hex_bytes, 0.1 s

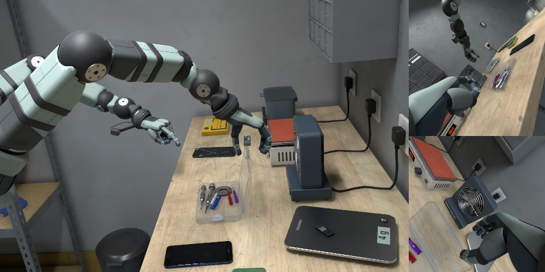R 68 399 917, 0 100 0, 99 0 13, 43, tips 12 10 105, 18 65 105, 3 65 105, -11 66 102. L -159 467 1140, 39 88 -27, -73 47 49, 0, tips 27 -65 79, 24 -92 102, 4 -33 54, -8 -32 50. Camera 565, -4 36 93, 99 11 0

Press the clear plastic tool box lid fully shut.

8107F9809800800800A7A80C87C7F28007C07F78007E07F78008008007FD8067FC800800800FFF800800800800800800800800800800800800
